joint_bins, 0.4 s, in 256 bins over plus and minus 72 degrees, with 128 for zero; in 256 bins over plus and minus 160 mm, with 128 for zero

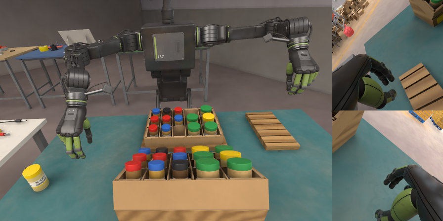R joints 90 38 -93 66 69 -57 37, 674 -268 922, -1 -1 -100, 100 -4 -1, 54, tips 15 12 124, 24 81 125, 7 81 125, -10 40 66, -21 39 60. L joints 116 84 -106 99 85 -64 17, 481 457 1004, 0 -1 -100, -100 0 0, 15, tips 15 -32 124, 24 -62 126, 7 -62 125, -10 -41 66, -21 -39 59. Torso joints 374. Base. Camera 1116 46 1317, -85 -7 -51, -4 100 -7

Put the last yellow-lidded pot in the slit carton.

126 126 131 104 133 131 116 145 128 128 128 128 128 128 128 128 128 128 128 128 128 128 128 128 128 128 128 128 128 128 39 128 128 128 128 128 128 128 128 128 128 128 128 128 128 128 128 128 128 128
